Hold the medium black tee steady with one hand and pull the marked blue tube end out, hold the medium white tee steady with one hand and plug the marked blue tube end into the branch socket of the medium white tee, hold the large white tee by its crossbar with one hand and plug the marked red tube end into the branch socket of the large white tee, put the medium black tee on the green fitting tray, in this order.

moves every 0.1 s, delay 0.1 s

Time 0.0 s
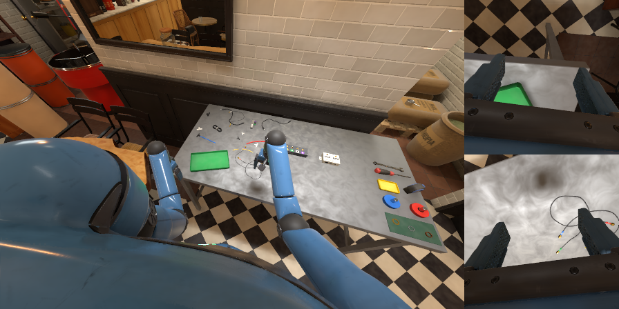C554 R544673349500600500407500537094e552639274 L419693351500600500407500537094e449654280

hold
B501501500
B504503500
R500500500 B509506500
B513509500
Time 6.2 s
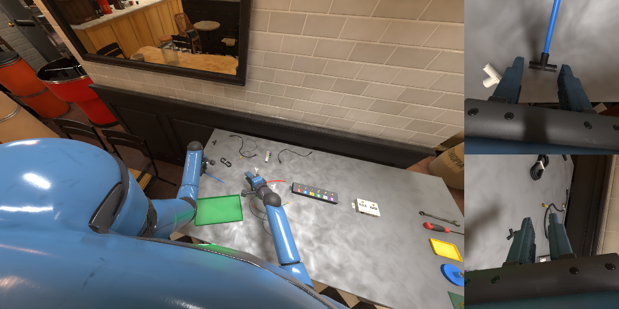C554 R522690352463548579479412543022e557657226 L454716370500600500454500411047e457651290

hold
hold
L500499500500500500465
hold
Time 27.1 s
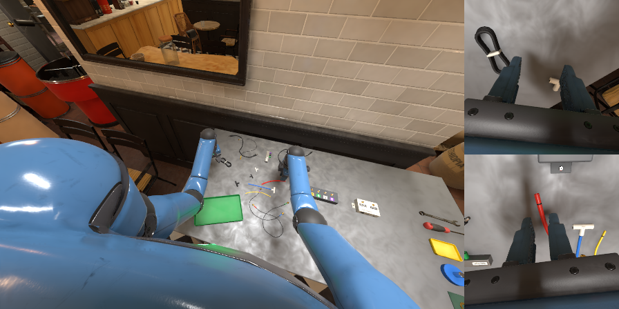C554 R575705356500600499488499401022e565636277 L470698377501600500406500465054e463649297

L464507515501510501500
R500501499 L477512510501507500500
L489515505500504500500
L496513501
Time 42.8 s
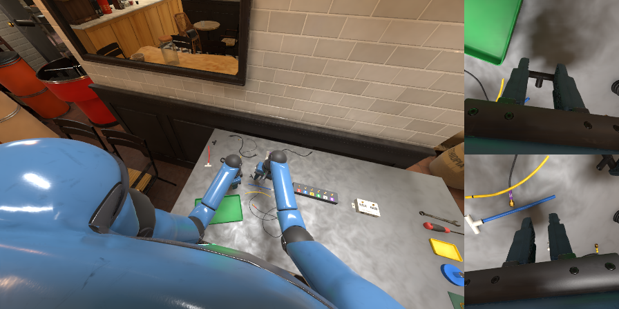C554 R537697349476597507408475530022e556645265 L502706342500600501463499593035e464656271

L467500447
L469500451
L474501458
L482501470
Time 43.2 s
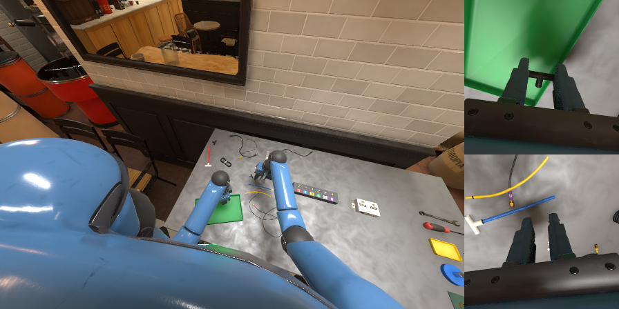C554 R537697349476597507408475530022e556645265 L489706320500600501464499593035e453656249

L489500482
L495500492
hold
hold
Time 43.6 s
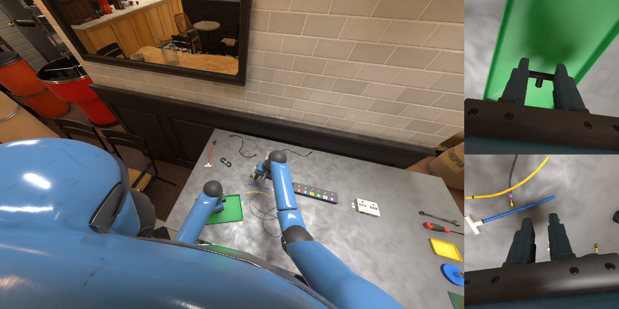C554 R537697349476597507408475530022e556645265 L483706310500600501463500593035e448654239

hold
L500507500
L500514500
L500517500
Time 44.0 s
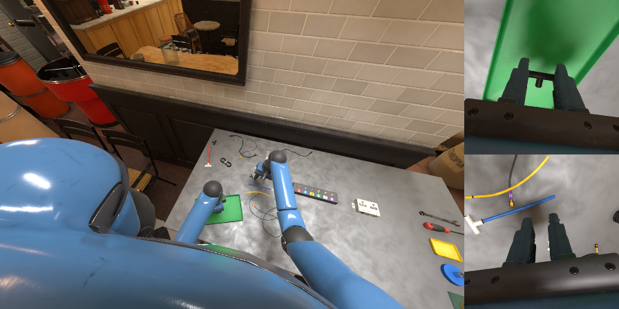C554 R537697349476597507408475530022e556645265 L483707310500600500464500593035e448654239

L500517500
L500513500
L500507500500500500513
L500503500
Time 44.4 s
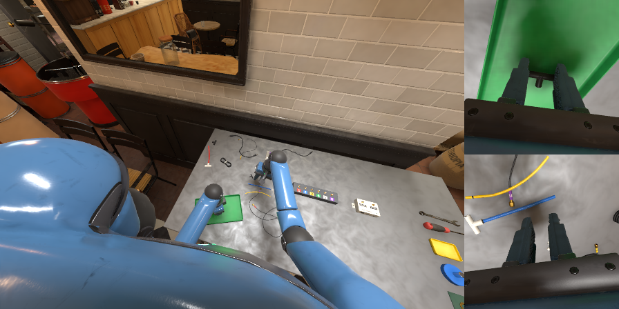C554 R537697349476597507408475530022e556645265 L483714310500600500464500593035e448654239

hold
hold
hold
hold
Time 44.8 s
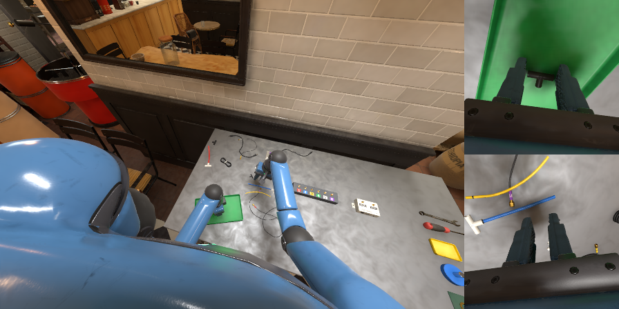C554 R537697349476597507408475530022e556645265 L483715311500600500463500593047e448654239

hold
hold
L500495499
L500488499
L500478500
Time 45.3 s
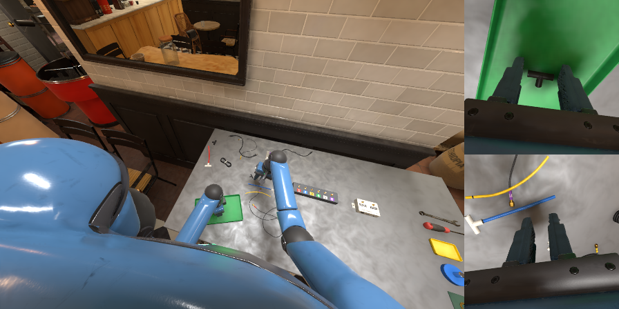C554 R537697349476597507408475530022e556645265 L483714310500600500463500593048e448654239

L500470500
L500468500
L500471500
L500479500
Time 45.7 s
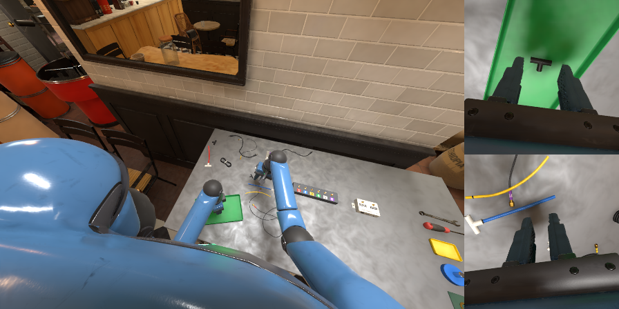C554 R537697349476597507408475530022e556645265 L483702310500600500463500593048e448654239

L500487500
L500494500
hold
hold
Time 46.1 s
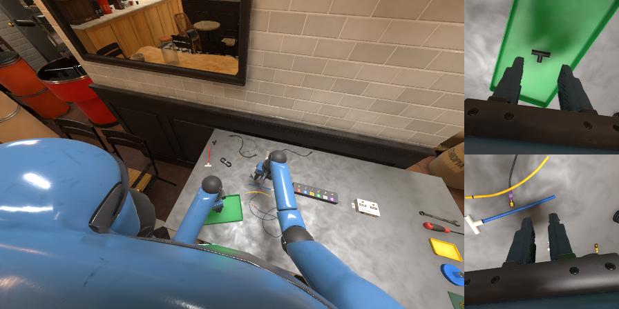C554 R537697349476597507408475530022e556645265 L483696311500600500463500593048e448654240

hold
hold
hold
hold
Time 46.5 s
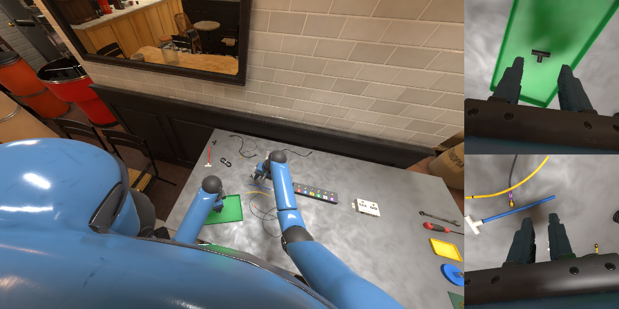C554 R537697349476597507408475530022e556645265 L483696311500600500463500593048e449654241

hold
hold
hold
hold
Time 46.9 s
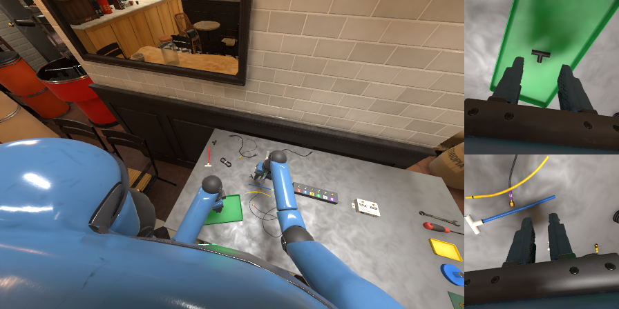C554 R537697349476597507408475530022e556645265 L483696311500600500464500593048e449654241

done
